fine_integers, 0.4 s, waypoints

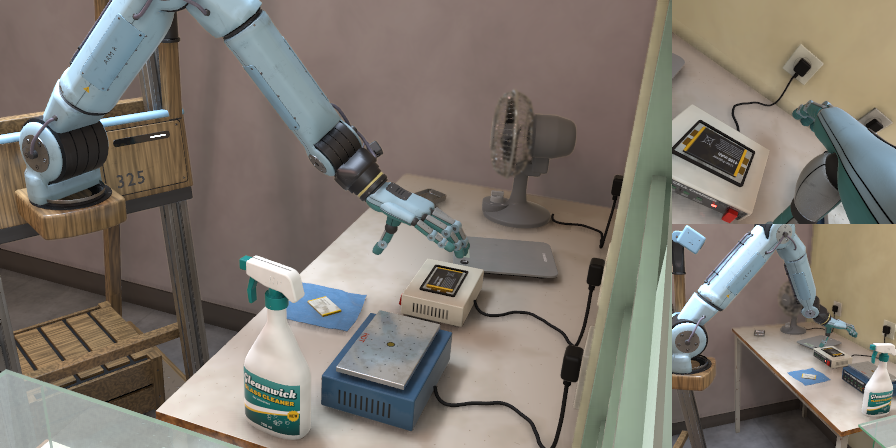R 770 354 124, 20 14 -97, 86 45 25, 96, tips 14 -33 111, 21 124 112, 4 125 113, -13 124 110, -28 117 92. Camera 1583 -497 692, -71 58 -40, 62 78 3
76954,35435,12412,15644,25829,3507,9600,1405,-3278,11073,2108,12449,11151,404,12518,11293,-1264,12419,11035,-2847,11727,9207

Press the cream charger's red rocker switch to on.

73643,33045,16411,14556,24205,8044,9600,1492,-3211,11094,2095,12434,11190,402,12496,11319,-1301,12588,10937,-2924,12025,8873
